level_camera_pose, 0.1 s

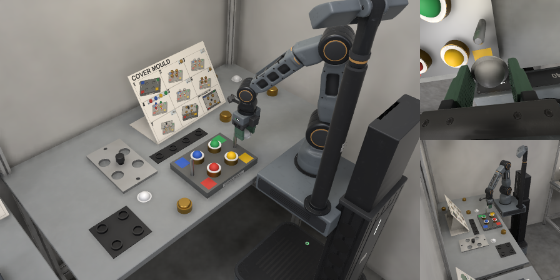R 139 957 1159, 0 100 1, 73 0 68, 50. Base. Camera 1967, 0 65 76, 100 -1 0
R535739540500600501573500568050 B500500500

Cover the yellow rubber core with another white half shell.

R525742530499600500573501568046
